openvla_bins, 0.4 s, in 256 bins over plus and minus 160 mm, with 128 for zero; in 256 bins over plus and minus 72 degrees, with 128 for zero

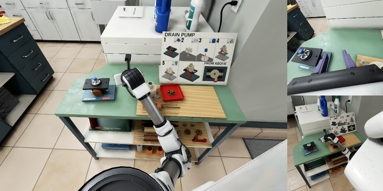R -108 -100 701, -32 -17 93, 92 -28 27, 45. Base. Head -24 48. Camera 590, 0 -67 -74

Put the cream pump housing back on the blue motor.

203 137 139 128 144 146 120 128 128 128 128 128
